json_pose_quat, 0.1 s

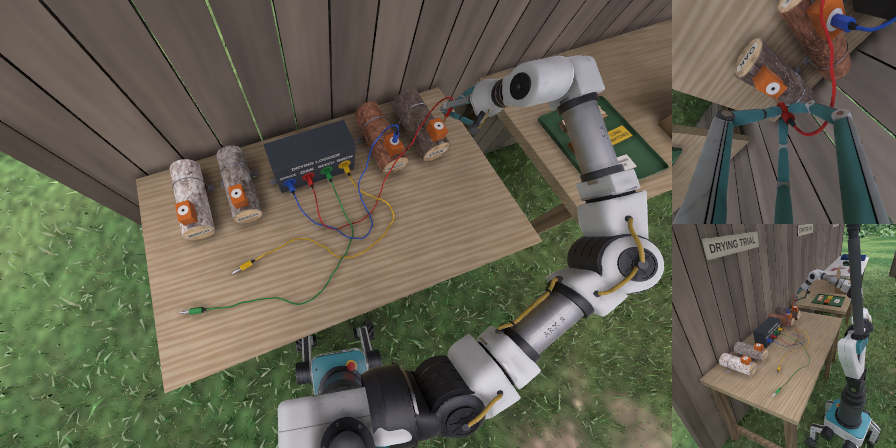R 777 -435 217, 57 7 -82, 74 40 54, 14, tips 0 -11 199, 14 6 199, -12 6 198. Base. Camera 240 -18 847, 35 -5 -93, -15 -99 -1
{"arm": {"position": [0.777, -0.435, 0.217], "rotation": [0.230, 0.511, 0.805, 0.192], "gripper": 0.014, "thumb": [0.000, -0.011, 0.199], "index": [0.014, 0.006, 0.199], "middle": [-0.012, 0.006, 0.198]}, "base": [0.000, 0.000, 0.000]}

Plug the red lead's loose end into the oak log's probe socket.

{"arm": {"position": [0.786, -0.434, 0.212], "rotation": [0.236, 0.519, 0.796, 0.204], "gripper": 0.000, "thumb": [0.000, -0.009, 0.198], "index": [0.006, 0.005, 0.197], "middle": [-0.006, 0.003, 0.196]}}
